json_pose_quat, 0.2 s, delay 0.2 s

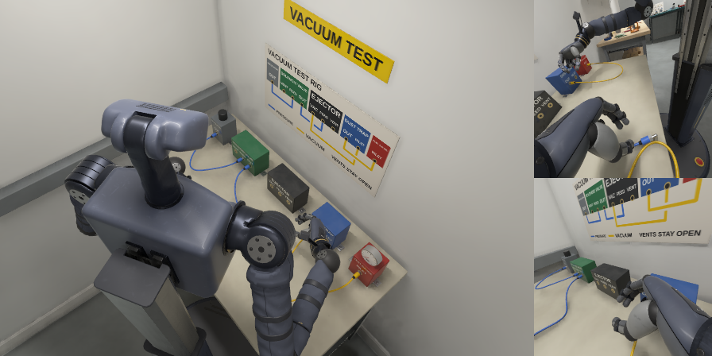R 349 -232 132, 21 71 -67, 98 -16 13, 27, tips 15 26 124, 24 68 125, 6 67 125, -10 40 66, -22 39 60. L 257 117 82, -37 -2 -93, 12 99 -7, 26, tips 15 -26 124, 23 -67 125, 6 -67 125, -10 -40 66, -22 -39 60. Base. Camera -296 -352 1246, 57 21 -79, 35 -94 1
{"right": {"position": [0.349, -0.232, 0.132], "rotation": [0.214, -0.680, -0.610, -0.345], "gripper": 0.027, "thumb": [0.015, 0.026, 0.124], "index": [0.024, 0.068, 0.125], "middle": [0.006, 0.067, 0.125], "ring": [-0.010, 0.040, 0.066], "little": [-0.022, 0.039, 0.060]}, "left": {"position": [0.257, 0.117, 0.082], "rotation": [0.189, -0.066, -0.979, 0.021], "gripper": 0.026, "thumb": [0.015, -0.026, 0.124], "index": [0.023, -0.067, 0.125], "middle": [0.006, -0.067, 0.125], "ring": [-0.010, -0.040, 0.066], "little": [-0.022, -0.039, 0.060]}, "base": [0.000, 0.000, 0.000]}

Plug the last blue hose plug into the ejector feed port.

{"right": {"little": [-0.021, 0.039, 0.060]}, "left": {"position": [0.251, 0.120, 0.081], "rotation": [0.194, -0.091, -0.977, 0.017], "thumb": [0.015, -0.025, 0.124], "little": [-0.021, -0.039, 0.060]}}
